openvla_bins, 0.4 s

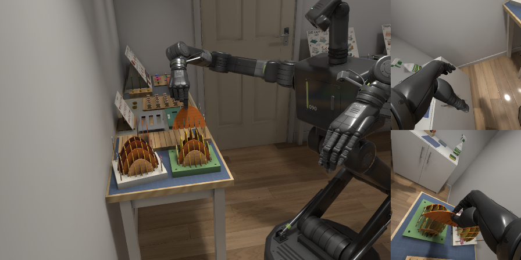R -36 -91 1217, 9 96 28, 0 28 -96, 0, tips 15 40 124, 17 52 125, 7 45 63, -10 42 56, -22 42 51. L 361 64 802, 6 91 40, 87 -24 43, 96, tips 15 12 123, 21 -106 124, 4 -106 125, -13 -107 122, -28 -104 102. Base. Camera 629, -5 -91 -40

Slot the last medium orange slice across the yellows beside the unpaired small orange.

129 131 129 128 126 127 0 128 128 128 128 128 128 128 128 128 128 128 128 128 128 128 128 128 128 128 128 128 255 128 128 128 128 128 128 128 128 128 128 128 128 128 128 128 128 128 128
